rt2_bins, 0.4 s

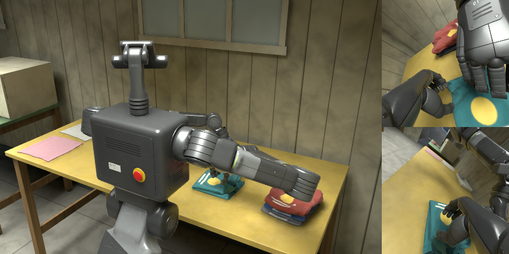R 368 -98 90, 7 19 -98, 32 92 20, 40, tips 15 19 124, 21 74 126, 4 75 125, -13 75 122, -27 77 109. L 499 -90 89, -3 11 -99, -22 97 11, 40, tips 15 -19 125, 21 -75 126, 4 -74 125, -12 -75 122, -28 -77 109. Base. Camera -831 -707 905, 78 49 -39, 52 -85 -2

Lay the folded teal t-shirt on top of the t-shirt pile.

0 127 136 132 129 128 103 147 128 128 128 128 128 128 128 128 128 128 128 128 128 128 128 130 142 133 121 127 128 148 128 128 128 128 128 128 128 128 128 128 128 128 128 128 128 128 128 128
